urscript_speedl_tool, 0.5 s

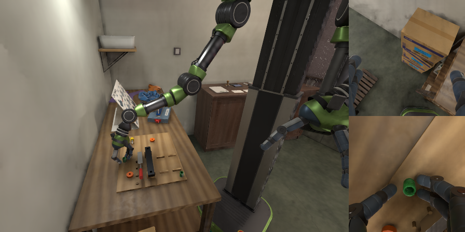R -255 587 646, 0 100 0, 59 0 81, 29, tips 0 -24 146, 12 23 146, -12 22 146. L 283 237 265, -46 77 -44, -69 0 73, 126, tips 0 75 145, 12 -74 147, -12 -74 147. Base. Camera 618, 1 45 89, 100 -2 0

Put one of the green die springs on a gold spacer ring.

speedl(in_tool([0.001, 0.000, 0.000, 0.00, 0.00, 0.00]), a=5) # right
rq_move(221) # right
set_thumb([0.000, 0.015, 0.000]) # right
set_index([0.000, -0.011, 0.000]) # right
set_middle([0.000, -0.012, 0.000]) # right
speedl(in_tool([0.000, 0.000, 0.000, 0.00, 0.00, 0.00]), a=5) # left
rq_move(0) # left
set_thumb([0.000, 0.000, 0.000]) # left
set_index([0.000, 0.000, 0.000]) # left
set_middle([0.000, 0.000, 0.000]) # left
set_base([0.000, 0.000, 0.000])
